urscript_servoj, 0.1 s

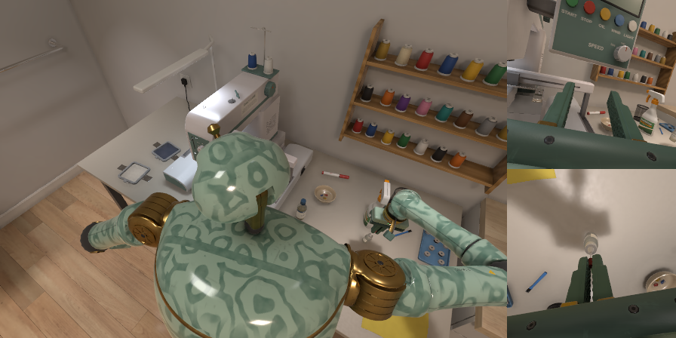R joints 71 74 -87 112 100 -78 59, 405 -358 147, 9 11 -99, -5 99 10, 5. L joints -9 57 -45 125 -102 -50 -25, 355 178 238, 84 -48 27, -50 -86 2, 44. Torso joints 383. Base. Camera -186 -78 1014, 64 21 -74, 30 -95 -1
servoj([1.2457, 1.2910, -1.5211, 1.9527, 1.7427, -1.3661, 1.0214]) # right
rq_move(243) # right
servoj([-0.1592, 0.9986, -0.7880, 2.1796, -1.7780, -0.8800, -0.4339]) # left
rq_move(153) # left
set_torso([0.383])
set_base([0.000, 0.000, 0.0000])

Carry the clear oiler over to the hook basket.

servoj([1.2532, 1.3300, -1.4568, 2.0322, 1.7611, -1.2355, 0.9362]) # right
rq_move(255) # right
servoj([-0.1573, 0.9967, -0.7884, 2.1789, -1.7776, -0.8780, -0.4357]) # left
